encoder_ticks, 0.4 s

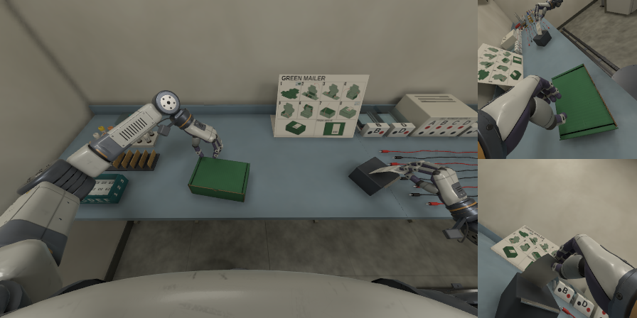R joints -8 92 -50 77 64 73 26, 446 -572 161, 81 31 -49, 46 18 87, 0, tips 16 43 124, 22 54 125, 4 54 126, -12 48 121, -27 50 109. L joints 58 37 -57 88 96 -81 -47, 525 114 152, -12 0 -99, 1 100 0, 33, tips 15 -23 124, 21 -71 125, 4 -70 125, -13 -71 122, -27 -74 109. Torso joints 731. Base. Head 0 52. Camera 125 -1 636, 62 0 -79, 0 -100 0
1955,3092,1480,2925,2776,2882,2338,0,16,43,124,22,54,125,4,54,126,-12,48,121,-27,50,109,2711,2464,1402,3047,3139,1131,1516,33,15,-23,124,21,-71,125,4,-70,125,-13,-71,122,-27,-74,109,731,0,0,2048,2047,2639

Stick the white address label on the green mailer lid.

2022,3059,1544,3153,2926,2653,2076,0,17,58,117,21,44,121,5,48,123,-12,48,121,-27,51,109,2711,2464,1402,3046,3139,1131,1515,33,14,-23,124,21,-71,125,4,-70,125,-13,-71,122,-27,-74,109,731,0,0,2048,2046,2639
